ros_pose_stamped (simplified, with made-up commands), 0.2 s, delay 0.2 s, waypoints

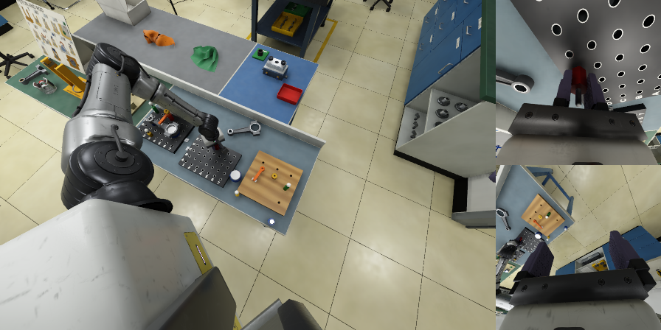R 555 -146 565, 0 0 -100, 0 -100 0, 94. L 269 477 33, 0 0 -100, -100 7 0, 23. Base. Head 57 69. Camera 190 47 795, 19 30 -93, 84 -54 0
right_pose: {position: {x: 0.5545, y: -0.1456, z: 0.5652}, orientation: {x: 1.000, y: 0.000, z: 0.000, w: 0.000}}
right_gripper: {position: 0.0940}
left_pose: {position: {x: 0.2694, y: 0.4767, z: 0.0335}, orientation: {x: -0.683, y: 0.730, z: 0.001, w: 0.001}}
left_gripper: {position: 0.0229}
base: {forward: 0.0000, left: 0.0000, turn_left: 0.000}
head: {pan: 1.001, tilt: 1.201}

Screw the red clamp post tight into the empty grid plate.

right_pose: {position: {x: 0.5546, y: -0.1456, z: 0.5652}, orientation: {x: 1.000, y: 0.000, z: 0.000, w: 0.000}}
left_pose: {position: {x: 0.2696, y: 0.4767, z: 0.0335}, orientation: {x: -0.522, y: 0.853, z: 0.001, w: 0.001}}
left_gripper: {position: 0.0000}
base: {forward: 0.0000, left: -0.0001, turn_left: 0.000}
head: {pan: 0.999, tilt: 1.201}
